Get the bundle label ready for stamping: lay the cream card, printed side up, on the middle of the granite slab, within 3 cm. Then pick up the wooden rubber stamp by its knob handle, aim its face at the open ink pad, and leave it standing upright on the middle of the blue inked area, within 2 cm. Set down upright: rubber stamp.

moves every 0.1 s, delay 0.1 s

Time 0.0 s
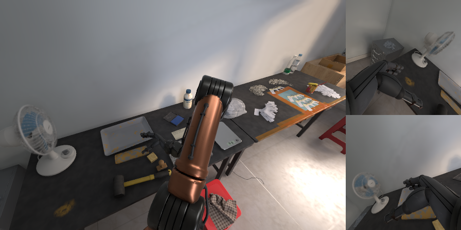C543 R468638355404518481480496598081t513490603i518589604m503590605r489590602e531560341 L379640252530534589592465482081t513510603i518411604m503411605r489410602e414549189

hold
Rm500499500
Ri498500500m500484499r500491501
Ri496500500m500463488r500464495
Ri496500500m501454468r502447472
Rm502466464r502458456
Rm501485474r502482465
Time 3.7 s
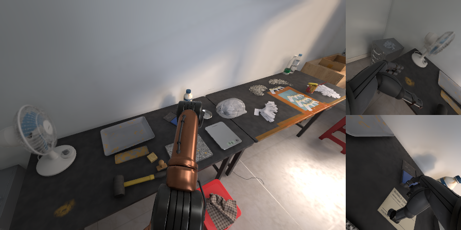C543 R518694428500600499457501590046t513500602i513579602m505537562r492533555e518592356 L379640252530534589592465482081t513510603i518411604m503411605r489410602e414549189

R502504499500500499500
R505511497
R506515496
R506515496
R504510497
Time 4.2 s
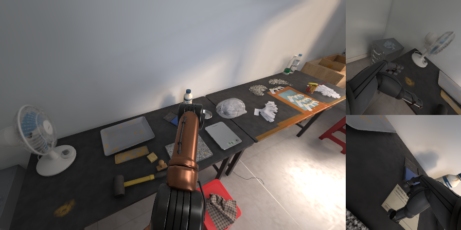C543 R520699427501600499457501590046t513500602i513579602m505537562r492533555e519595356 L379640252530534589592465482081t513510603i518411604m503411605r489410602e414549189

hold
hold
hold
hold
R509498505
R518496511
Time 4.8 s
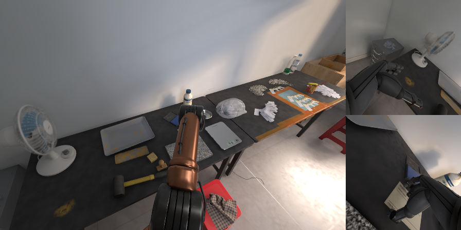C543 R521701426501600499457501590046t513500602i513579602m505537562r492533555e520597356 L379640252530534589592465482081t513510603i518411604m503411605r489410602e414549189

R522498514500501501500
R521500513
R514501508
hold
hold
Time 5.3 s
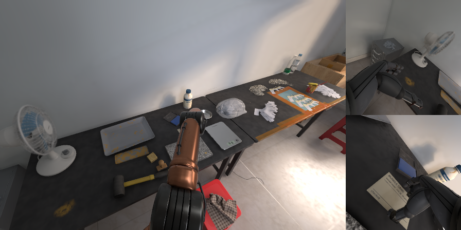C543 R530700432500600499457501590046t513500602i513579602m505537562r492533555e522605356 L379640252530534589592465482081t513510603i518411604m503411605r489410602e414549189

hold
R501501500
R504503502
R505505502
R503506501
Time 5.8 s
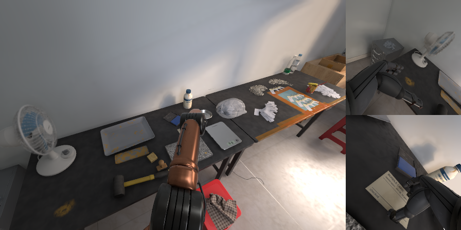C543 R531701432500600499458501591046t513500602i513579602m505537562r492533555e522607356 L379640252530534589592465482081t513510603i518411604m503411605r489410602e414549189

R501506500
R500506499
R500508499t499500500
R500508499500500500500t498500500
Rt498500501
